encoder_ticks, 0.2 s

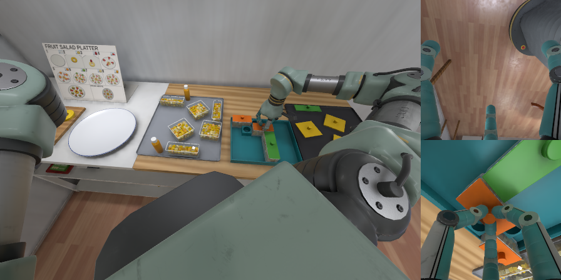R joints 107 89 -122 114 -125 91 105, 338 -499 70, 1 -3 -100, 26 96 -2, 9, tips 0 -13 146, 9 5 145, -13 7 146. L joints 98 -19 69 131 23 128 108, 299 379 274, 0 0 -100, 0 -100 0, 142, tips 0 82 147, 71 -41 147, -71 -41 147. Torso joints 379. Base. Head -31 54. Camera 87 -40 584, 50 -30 -81, -52 -85 0
3261,3059,663,3346,628,3079,3242,9,0,-13,146,9,5,145,-13,7,146,3163,1836,2838,3543,2313,3499,3279,142,0,82,147,71,-41,147,-71,-41,147,379,0,0,2048,1692,2666

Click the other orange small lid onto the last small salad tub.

3258,3058,661,3345,629,3073,3244,10,0,7,135,-14,-8,127,11,-10,128,3162,1835,2838,3542,2313,3500,3280,142,0,82,147,71,-41,147,-71,-41,147,379,0,0,2048,1692,2666
